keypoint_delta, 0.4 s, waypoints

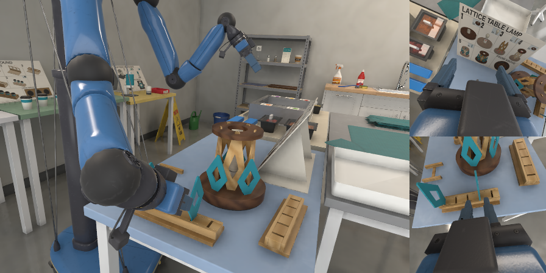R -34 295 456, 35 60 72, 90 0 -44, 28. L 222 35 1071, 64 76 -15, -23 0 -97, 94. Camera 409, 2 31 95, 100 -7 0

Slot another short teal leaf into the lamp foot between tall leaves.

R512522525501500500501500500 L500500500
